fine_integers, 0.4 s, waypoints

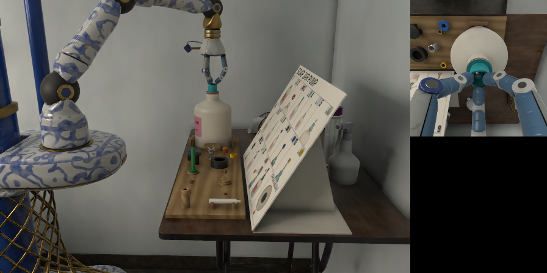R 508 293 261, 0 1 -100, 51 86 1, 16, tips 0 -17 146, 13 8 146, -13 8 146. Base. Camera 545 -1135 476, -5 96 -29, 100 4 -1
50793,29300,26146,-8259,-30277,-113,1594,0,-1679,14592,1333,782,14554,-1343,805,14571,0,0,0

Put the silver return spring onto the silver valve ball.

50797,29298,26146,-8257,-30279,-114,3791,0,-2648,14649,2301,1321,14610,-2320,1346,14627,0,4,0
